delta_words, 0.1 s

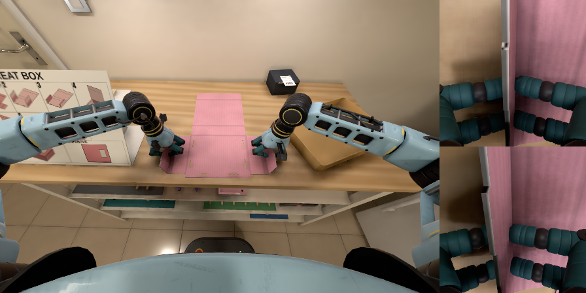R 166 488 310, -14 99 0, -99 -14 2, 0, tips 19 -11 105, 19 4 101, -19 4 101, -19 -10 103. L -180 488 314, 14 99 0, 99 -14 -1, 0, tips 19 8 105, 19 -7 102, -19 -7 102, -19 7 102. Base. Head 0 54. Camera 483, 0 81 58, 100 0 0

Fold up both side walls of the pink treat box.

R left 4 down 2 tipaway 0t500503496i500497499m500497497r500508495 L right 5 down 2 tipaway 0 open 1t500497496i500505497m500505497r500494495 B500500500
